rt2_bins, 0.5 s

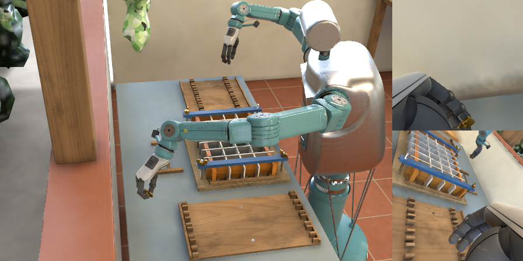R 464 -351 968, 0 0 -100, 41 91 0, 36, tips 15 21 124, 24 72 125, 6 72 125. L 691 468 872, 1 0 -100, -59 -81 0, 8, tips 16 -34 124, 24 -55 125, 6 -58 125. Base. Camera 439 1642 1933, 7 -82 -56, -100 -10 2

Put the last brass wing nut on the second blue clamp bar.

0 128 128 128 128 128 128 160 128 128 128 128 128 128 128 128 128 95 76 174 129 128 58 255 128 124 126 128 130 127 128 129 128 128 128 128
